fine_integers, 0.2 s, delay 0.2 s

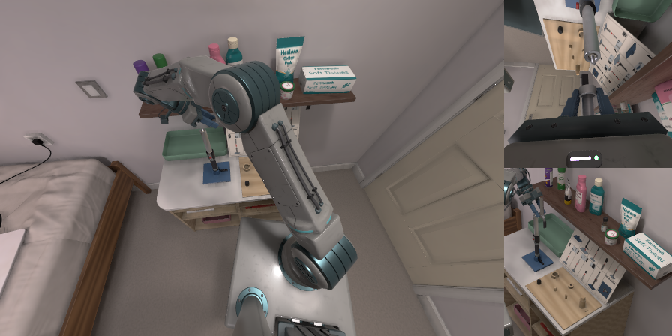R 470 365 1080, 29 -60 -75, 90 44 0, 32. Camera -8 159 1534, 53 6 -84, 12 -99 0
47002,36516,108016,13050,21058,-4993,3217

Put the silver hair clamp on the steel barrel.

45808,41645,108071,13039,21037,-4967,7
